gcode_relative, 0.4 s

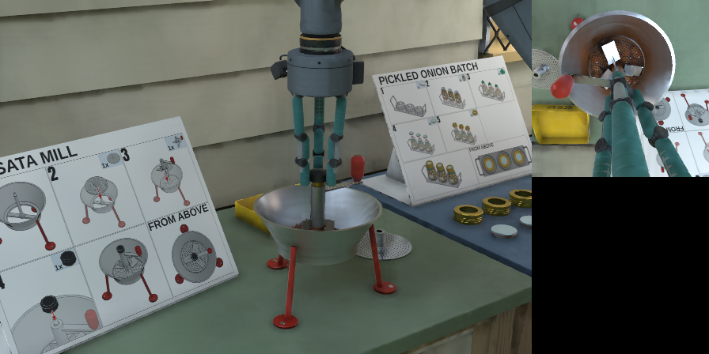R 396 406 211, -1 0 -100, -81 59 1, 32. Base. Camera -533 1088 616, 80 -50 -34, -53 -85 0

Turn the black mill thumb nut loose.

G91 G1 X0.0 Y0.0 Z0.0 A0.0 B0.0 C11.5 S22.4
